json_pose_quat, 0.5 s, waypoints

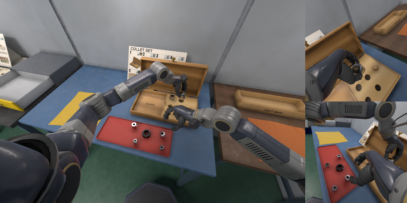R 404 11 168, -16 41 -90, 76 63 16, 46, tips 15 17 124, 24 77 126, 6 77 126, -10 40 66, -22 39 59. L 624 -26 162, -7 -31 -95, -91 41 -6, 33, tips 16 -21 124, 24 -69 125, 5 -70 125, -10 -43 56, -22 -42 51. Base. Head 14 49. Camera 111 19 644, 64 16 -75, 24 -97 0
{"right": {"position": [0.404, 0.011, 0.168], "rotation": [0.161, -0.397, -0.889, -0.160], "gripper": 0.046, "thumb": [0.015, 0.017, 0.124], "index": [0.024, 0.077, 0.126], "middle": [0.006, 0.077, 0.126], "ring": [-0.010, 0.040, 0.066], "little": [-0.022, 0.039, 0.059]}, "left": {"position": [0.624, -0.026, 0.162], "rotation": [0.118, 0.533, -0.830, 0.113], "gripper": 0.033, "thumb": [0.016, -0.021, 0.124], "index": [0.024, -0.069, 0.125], "middle": [0.005, -0.070, 0.125], "ring": [-0.010, -0.043, 0.056], "little": [-0.022, -0.042, 0.051]}, "base": [0.000, 0.000, 0.000], "head": [0.247, 0.851]}

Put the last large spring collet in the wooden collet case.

{"right": {"position": [0.404, 0.029, 0.136], "rotation": [0.048, -0.335, -0.940, -0.049], "little": [-0.021, 0.039, 0.059]}, "left": {"position": [0.676, -0.042, 0.114], "rotation": [0.007, 0.510, -0.860, 0.007], "gripper": 0.019, "thumb": [0.019, -0.051, 0.115], "index": [0.022, -0.054, 0.121], "middle": [0.005, -0.057, 0.120], "little": [-0.021, -0.041, 0.052]}}
